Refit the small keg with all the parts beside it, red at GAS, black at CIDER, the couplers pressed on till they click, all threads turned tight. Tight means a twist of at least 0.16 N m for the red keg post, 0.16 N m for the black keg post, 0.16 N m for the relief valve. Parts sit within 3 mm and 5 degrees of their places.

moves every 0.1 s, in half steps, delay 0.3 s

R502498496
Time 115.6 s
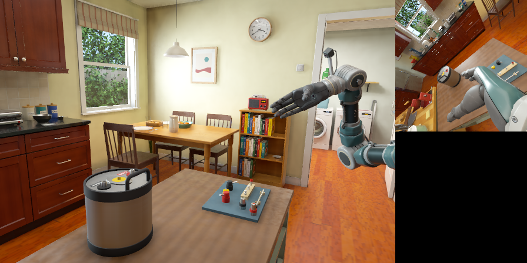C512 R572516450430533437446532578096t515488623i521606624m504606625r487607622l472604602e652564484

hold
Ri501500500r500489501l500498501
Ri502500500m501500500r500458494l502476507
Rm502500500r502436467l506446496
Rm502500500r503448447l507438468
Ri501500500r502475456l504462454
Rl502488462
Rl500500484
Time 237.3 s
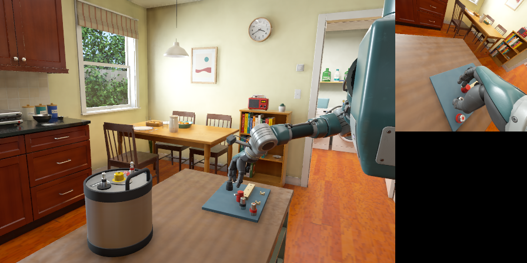C512 R541594475485599497478500598040t515519624i524575625m506574625r490540566l478539560e634528467

R499526497
hold
hold
hold
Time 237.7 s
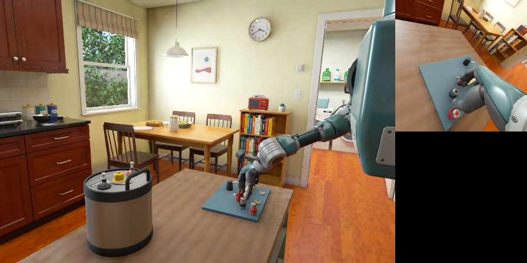C512 R548605478487599497479500598040t515519624i524575625m506574625r490540566l478539560e637528465

hold
R500514500
R499530502e495512497
R499534502e496516495
R499528502t500503500i500497500m500497500
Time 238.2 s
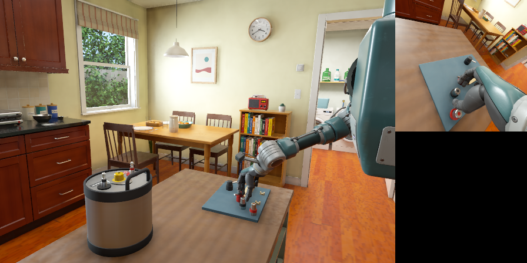C512 R548607478487599497479500598040t515519624i524575625m506574625r490540566l478539560e637529465

R501522498t500505500i500495500m500495500
R501514498i500495500
Rt500504500i500495500m500495500
Rt500504500i500495500m500495500
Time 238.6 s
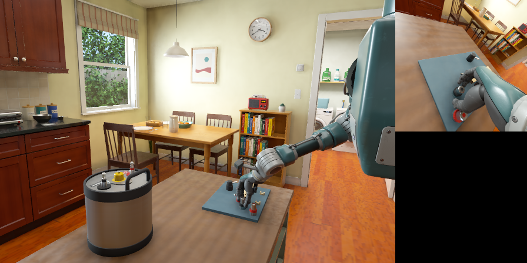C512 R548614479487599497479500598038t515521624i524573625m506573625r490540566l478539560e636533464

Ri500495500m500495500
Rt500504500i500495500m500495500
Rt500504500i500495500m500495500
Rt500504500i500495500m500495500
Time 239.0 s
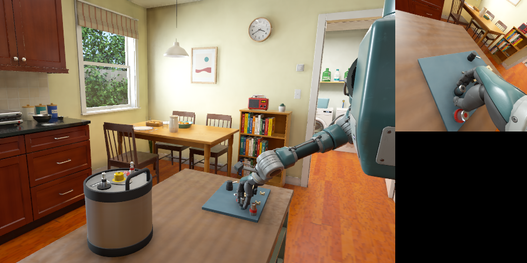C512 R548615478487599497479500598026t515526624i524567625m506566625r490540566l478539560e636534463

Rt500503499i500498499m500499499
R502496497t500510497i499496498m500497498r500500498l501500498
R502482497500498500500t501516495i499494498m500494497r500500497
R498460496500496500500t501517495i499493498m500493497l501501497
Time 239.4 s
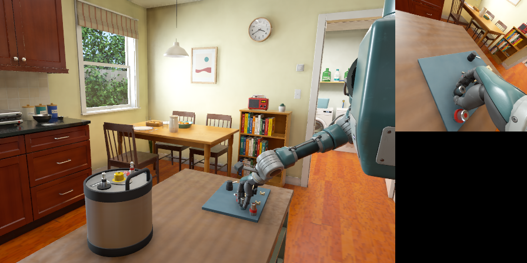C512 R548615478487599497479500598020t515527625i524562626m506562626r490540566l478539560e636534463

R485436490500488500500i499491498m500492497r500500497
R471418482500478500500r500500497l501500497
R453410473500470500500m499491497r500500497l500500498
R440410465500464500500t502516495r500500497l500500498
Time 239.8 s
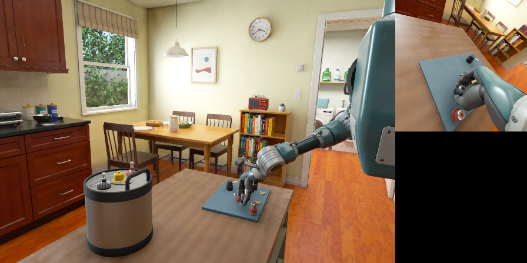C512 R548610478487599497476500597018t515530624i524563625m506563625r490540563l479540557e637531464

R430418461500458500500i498492497r500500497l500500498
R425428458500454500500
R423434454500452500500r500501498l500501498
R423440454502452501500
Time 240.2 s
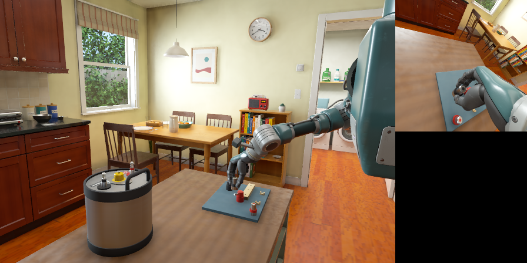C512 R536591472488599494454500589018t515530624i524562626m506562625r490540560l479540554e634524468

R423444457501450503500
R423448457499450502500r499501499l500501499
R421450456500450500500
R421454456500448500500
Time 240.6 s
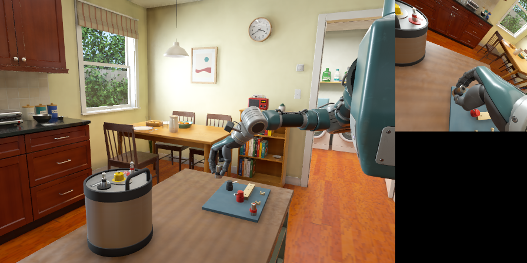C512 R519577463491599490425500566018t515530624i524562625m506562625r490541558l478541552e625529470

R421456456500448500500r500501499
R420458455500448500500
R419460452502448501500
R417462451501450503500
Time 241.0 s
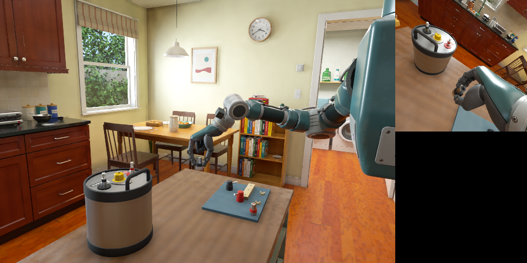C512 R502567454496599487406501533018t515530624i524562625m506562625r490541557l478542552e609534471

R415464452499452502500
R413466451500452500500
R410468448502452501500
R406470446501454503500
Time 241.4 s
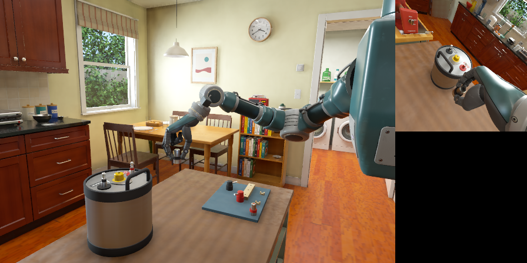C512 R484559444501599486400500495018t515530624i524562625m506562625r490542556l478542551e587536469

R404474443500458500500
R399478442500464500500
R399488442501470503500
R406502444501478503500
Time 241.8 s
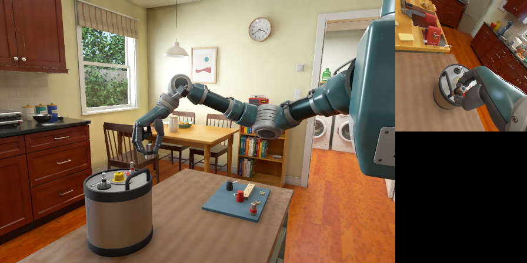C512 R463552433506599487408500460018t515530624i524562625m506562625r490542556l478542551e562532461

R426520456502488501500
R450534471
R475538487
R493536496
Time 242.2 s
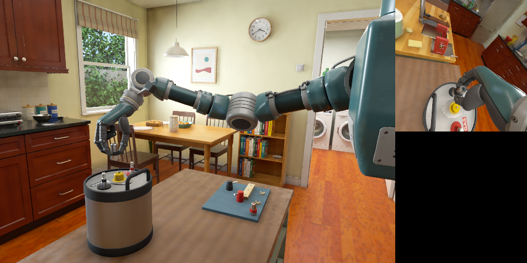C512 R442551421509599488419500442018t515530624i524562625m506562625r490542556l478542551e538522445

R501522498
hold
hold
hold
